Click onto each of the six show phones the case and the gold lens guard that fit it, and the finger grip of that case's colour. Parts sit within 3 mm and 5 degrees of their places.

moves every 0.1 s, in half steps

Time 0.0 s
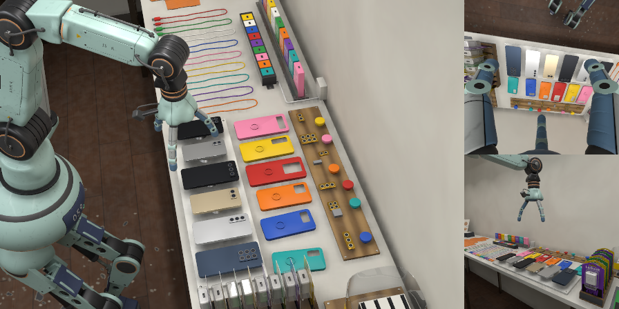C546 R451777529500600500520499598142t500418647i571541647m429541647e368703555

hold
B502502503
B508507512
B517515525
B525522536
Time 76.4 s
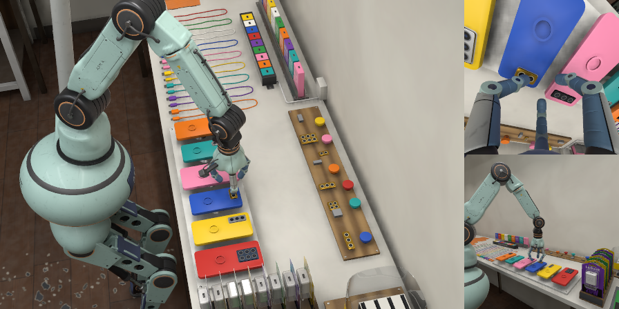C546 R476848559498600510484490598051t500468648i529517646m471517646e430716577

R525476515506504502500t500484504
R547464524502508500500t500506500i496498500m504498500
R570470539500512500500t500515497
R588486549498518500500t500517496i496498500m504498500
R596498550496520500500i496498500m504498500
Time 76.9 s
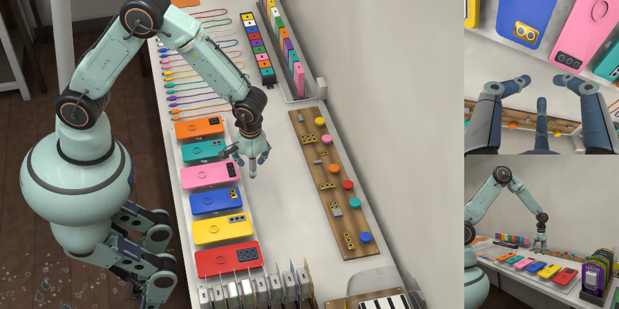C546 R494842569499600509495491599042t500473647i525515646m475515646e433717580

R596502550496518498500i496498500m504498500
R596504552496518498500i496498500m504498500
R596506554494520498500t500506498i494496498m506496498
R596510552494520498500t500501500i500499500m500499500
R596514552496520498500t500506498i493496497m507496497
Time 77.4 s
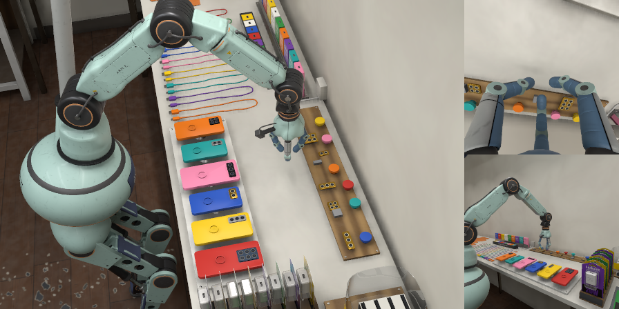C546 R520844583500600504513496599030t500478646i520511646m480511646e447729586

R594518552496520498500t500497501i501501501m499501501
R594522552496518500500t500491501i507504501m493504501
R590524549496516500500t500489502i510506502m490506502
R584528545496512498500t500500501i501500501m499500501
R561526532498506498500
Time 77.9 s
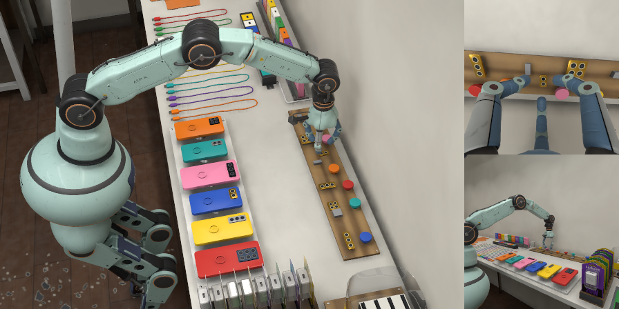C546 R544850596499600500527500596040t500472647i524514647m476514647e462752593

R537522521500502498500
R518512507
R506506502
hold
R500502500
hold
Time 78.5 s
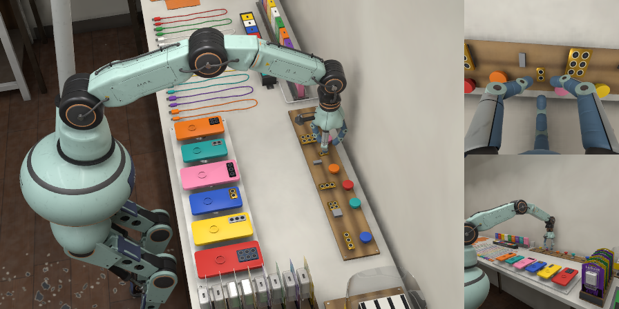C546 R548853598500600500528500596034t500475647i522512647m478512647e466760594

hold
hold
R502510498500502500500
R504520498
R504528498500502500500
R502526500
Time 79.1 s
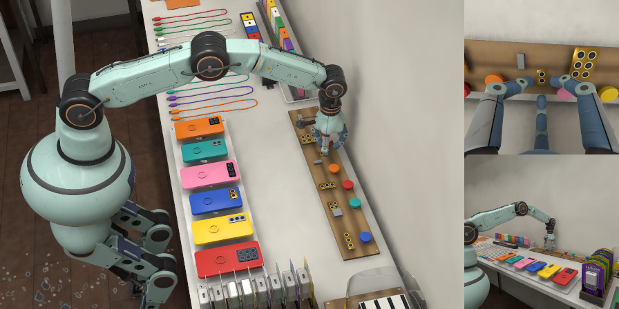C546 R548857597500600500529500596034t500475647i522512647m478512647e467763594

R500522500
R500514500
R500510500
R500506500
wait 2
Rt500500499
hold
R500506500i499501500
Rm500501500
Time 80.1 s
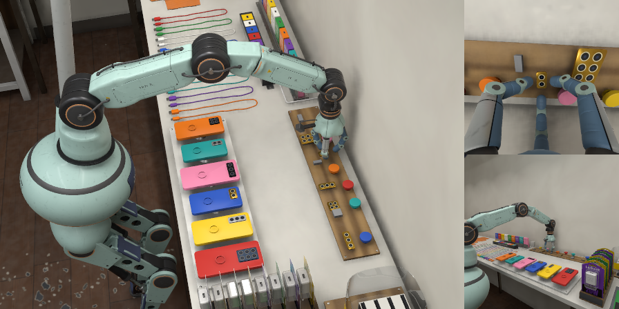C546 R548860598500600500529500596033t500475646i521512646m479512646e467765594

hold
R500502500
R500498500t500504500i497499500m503499500
Rt500502500i497498499m504498499
Rt500504499i494496498m506496498
Rt500504499i494496498m506497498
Rt500500501i500500501m500500501
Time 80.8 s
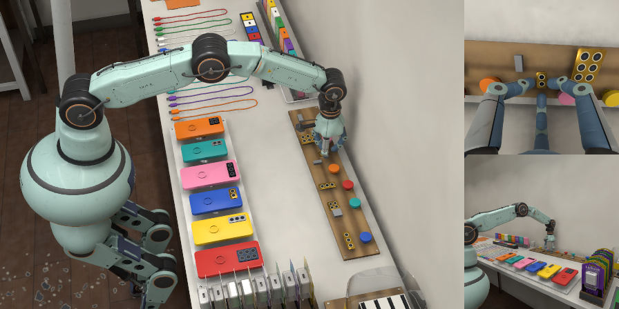C546 R548860598500600500529500596022t500480645i516509645m484509645e467765594

Rt500502499i497499499m503499499
Rt500500501i500500501m499500501
Rt500503499i496498499m504498499
Rt500502501i499499501m501499501
Rt500503501i498499501m502499501
Rt500503501m502499501
Rt500501500m501500500
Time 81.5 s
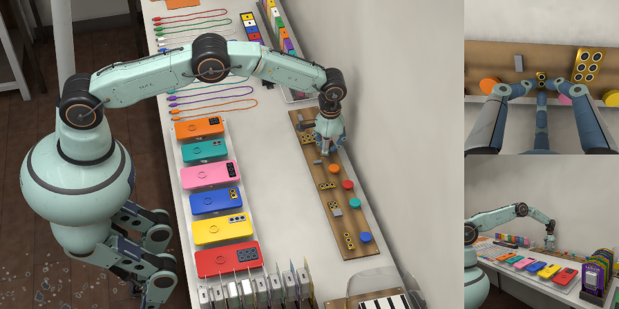C546 R548860598500600500529500596015t500484647i513508646m487508646e467765594

Rt500504498i494497498m505497498
Rt500505498i494496497m506496497
Rm505497498
hold
hold
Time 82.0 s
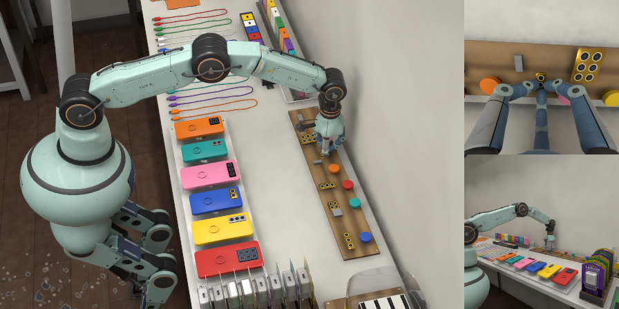C546 R548859598500600500529500596007t500486646i510507646m492504644e467765594

R500498500
R500494500
R500488500
R500484500
R500482500
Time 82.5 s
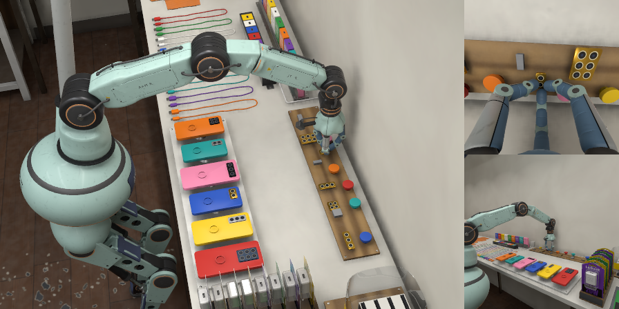C546 R548857598500600500529500596007t500486646i510507645m492504644e467763594

R500484500
R500488500
R500492500
hold
R500498500
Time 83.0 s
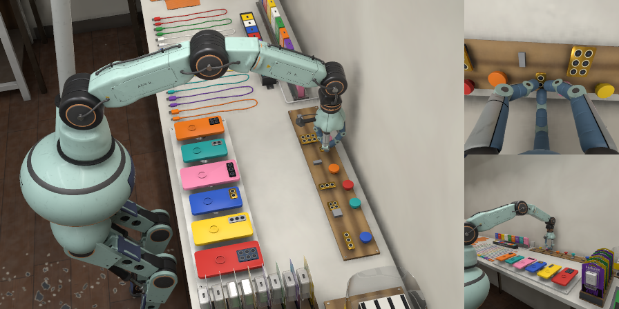C546 R548854598500600500529500596007t500486646i510507645m492504644e466762594

hold
hold
hold
R490492500
R476482501
R454474504
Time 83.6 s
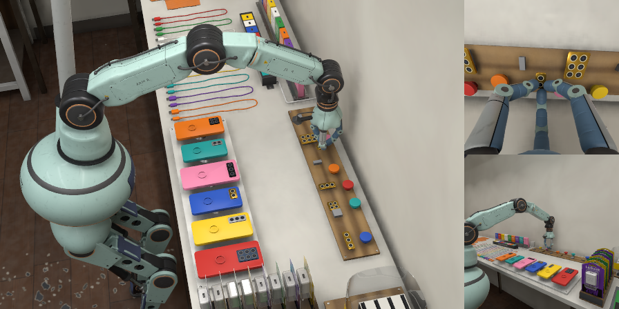C546 R545852598500600500529500596007t500486646i510507645m492504644e465757594

R432472507
R414474507500498500500
R402476508
R398480508
R398484510
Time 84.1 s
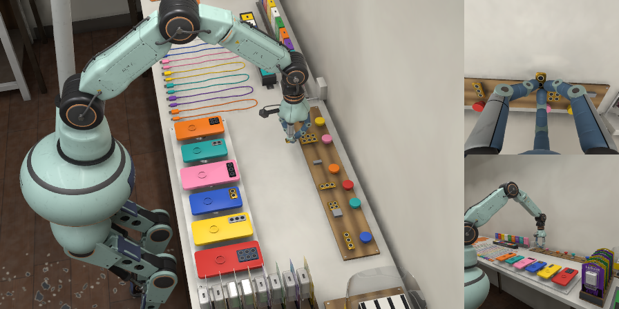C546 R520845600501600500529500596007t500486646i510507645m492504644e450733595

R396486510498498502500
R396488508
R396492508500498502500
R398494508
R398498508
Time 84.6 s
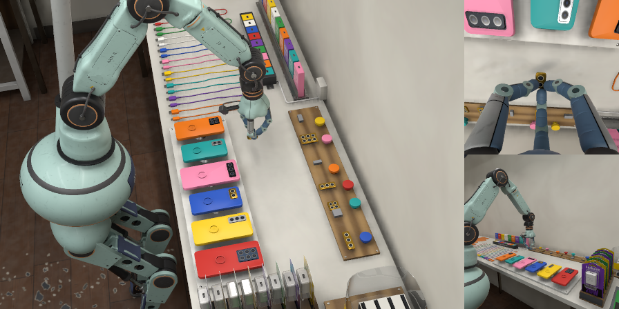C546 R492842602501600500527500596007t500486646i510507645m492504644e433717596

R398500508
R404504510500498502500
R412510507
R434514505
R462512503
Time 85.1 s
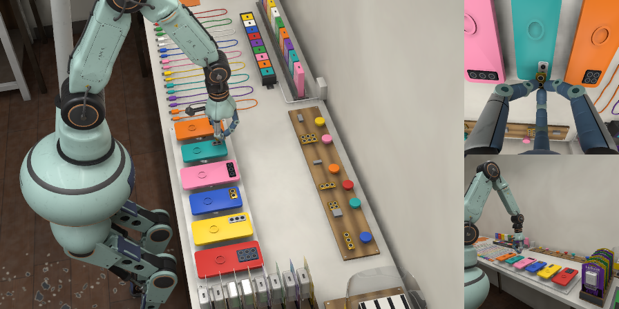C546 R469844604501600499526500596007t500486646i510507645m492504644e421709596

R482510503
R496506500
hold
hold
R500500500
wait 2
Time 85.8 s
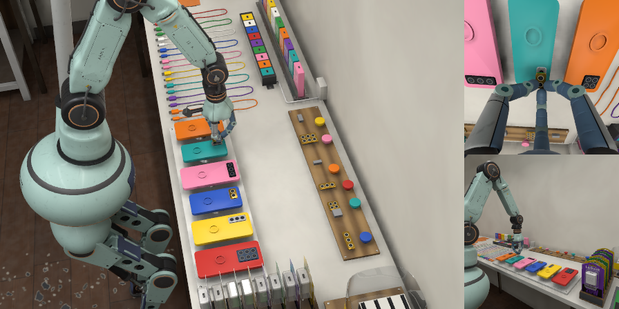C546 R468845605500600500526500596007t500486646i510507645m492504644e421709596

R496508500
R494514500
R496514500
R498512500
R500508500t500500499i500498499m498501500
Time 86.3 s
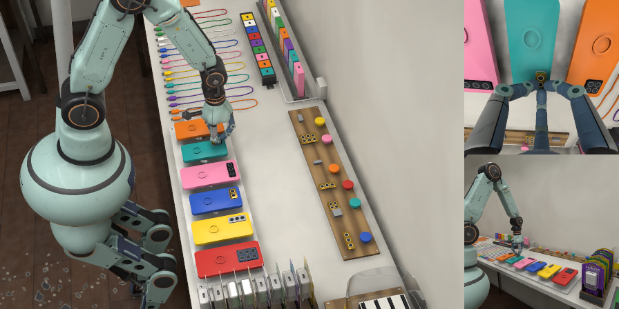C546 R467849605500600499526500596007t500486646i510507645m492504644e423710597

R500504500t500496500i505501500m493504502
R500500500t500493501i509504502m490506503
R500496500m491505502
R500490500t500496501i505503501
R500486502502500500500t500495500i505503500m494503500
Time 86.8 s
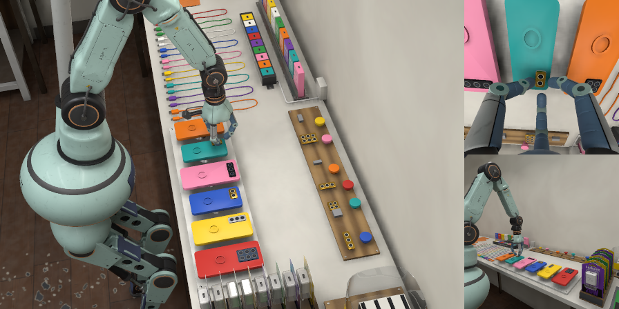C546 R467847605500600500526500596026t500479647i518511647m482510646e422710597

R498488512508500498500t500489500i510506500m490506500
R499494522512500498500i509505500
R501500526516500495500
R501504526516500495500
R501510516510500498500
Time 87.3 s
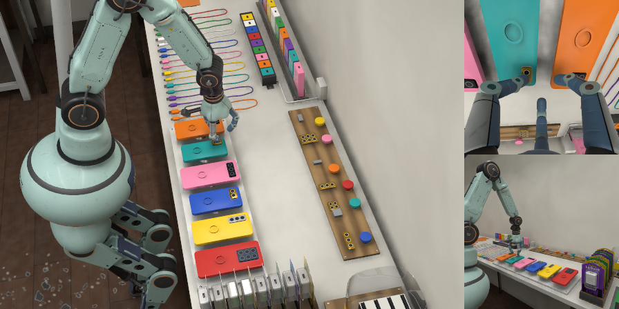C546 R467847611504599511526488596047t500468647i527516647m473516646e420709596

R498516506
R500520502
R500526502
R500530504t500497502
R500532506
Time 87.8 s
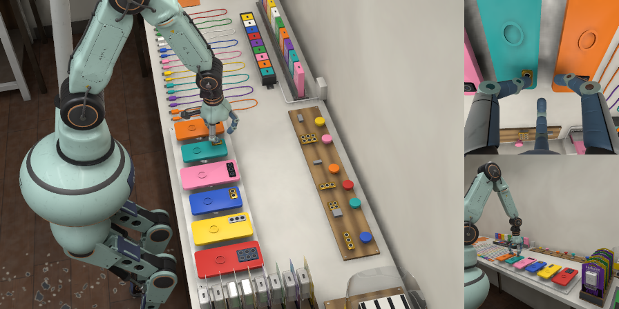C546 R467849610504599509526490596045t500473643i528516647m472516646e422710597

R502532510t500493504
R502530512t500491506
Rt500489507
Rt500488508
Rt500486508
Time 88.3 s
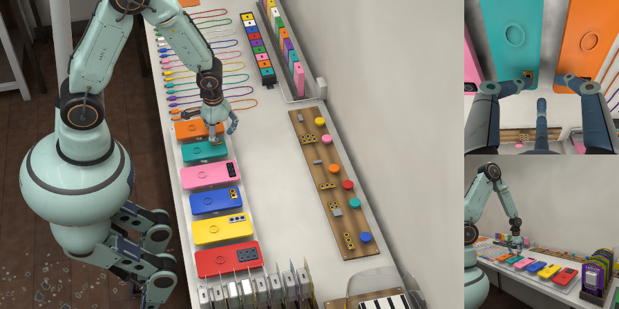C546 R467849609503600508526491596044t500474643i528516647m472516646e423711597

Rt500485508
R502528512t500481508i502501500m498501500
R504514512t500480508
R506496510508502500500t500479507
R522478507508510500500t500478505
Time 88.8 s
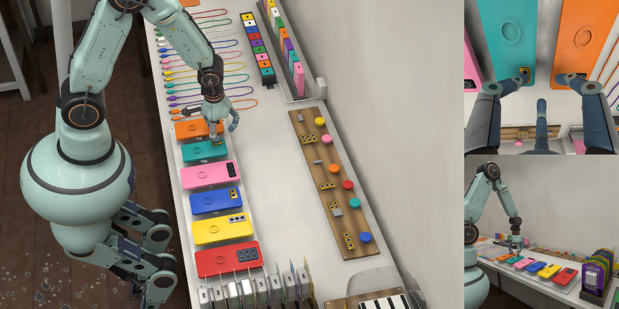C546 R468847611503600509528490596055t500462650i529517647m471517646e421710597

R540466502504516500500t500480502i502501500m498501500
R556470500502526500500t500500498i502501500
R564486502498532500500t500510497i502501500m498501500
R568496501498536500500t500512497
R568500501498536500500
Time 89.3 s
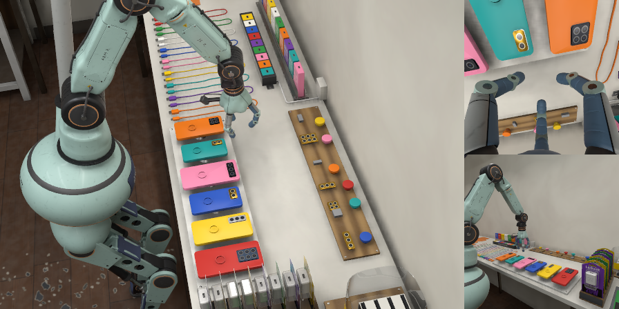C546 R484842611505600508553491584058t500461648i531518647m469518647e425712597

R566502501496534502500t500503499
R566502501496534502500
R566504501496536500500
R566506501498534500500
R564508502498534502500
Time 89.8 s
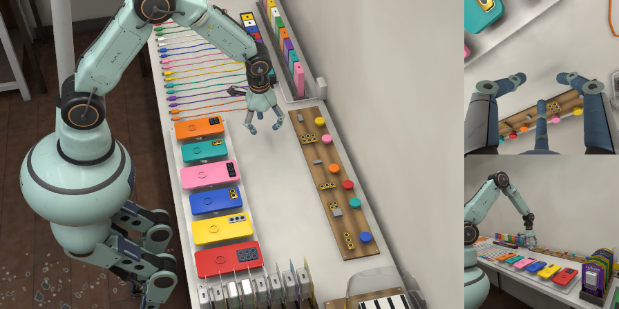C546 R503843611504600504578495563057t500463647i532518647m468518647e436719599

R566508499498534502500
R566510501498534502500
R564512502498536502500
R566514501498536502500
R568514501498534502500t500505500i496498500m504498500
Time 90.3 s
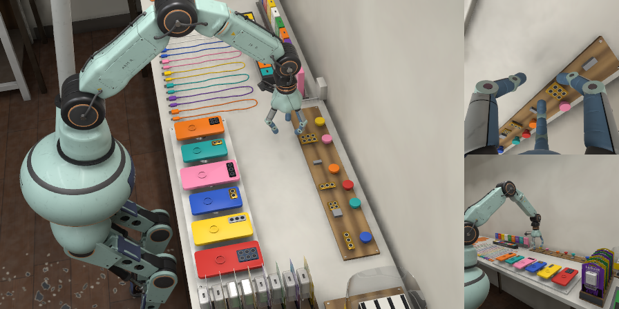C546 R521846611501600501594499534057t500463647i531518647m469518647e448731600

R572520501498532502500t500510498i488493497m511494497
R572524501498528500500t500515495i481489493m518490493
R554524500500516500500t500508497i489494496m510494496
R532518501500506500500t500496501i504503501m496502501
R516512499t500487503i515509504m486508504
